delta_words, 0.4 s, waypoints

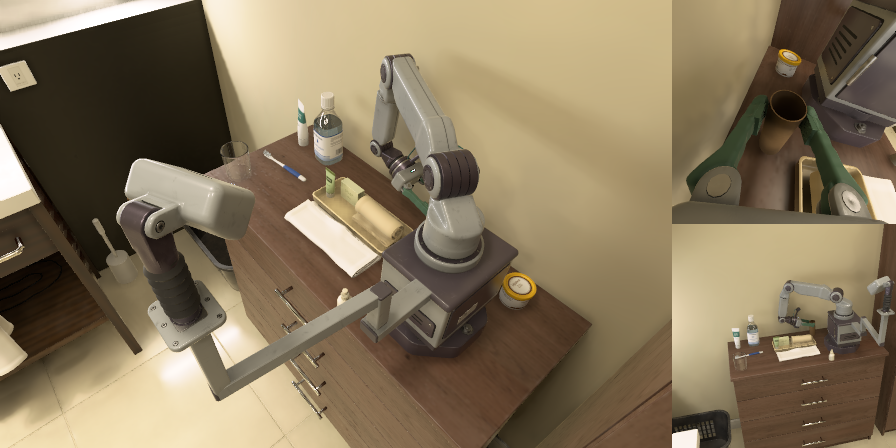R 245 742 760, 59 30 -75, -76 -9 -64, 40. Camera 832, 0 73 69, 100 0 0

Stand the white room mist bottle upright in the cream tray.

R down 2 tipaway 0 open 22
